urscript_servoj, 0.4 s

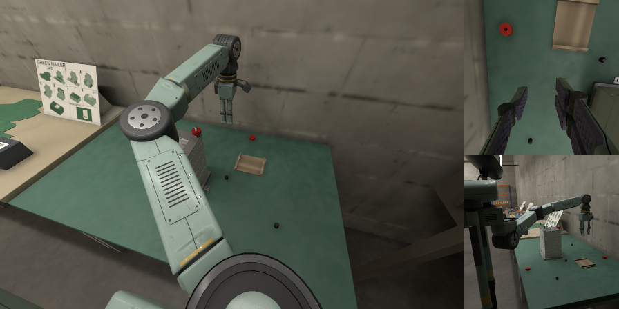R joints -54 105 84 67 78 101 70, 805 207 188, 0 0 -100, -100 -10 0, 40. Torso joints 600. Base. Camera 234 23 571, 67 20 -71, 28 -96 0
servoj([-0.9505, 1.8396, 1.4709, 1.1688, 1.3606, 1.7663, 1.2235])
rq_move(171)
set_torso([0.600])
set_base([0.000, 0.000, 0.0000])

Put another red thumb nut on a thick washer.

servoj([-0.7279, 1.7443, 1.5649, 0.9938, 1.4295, 1.6654, 1.0841])
set_base([0.000, 0.000, -0.0002])
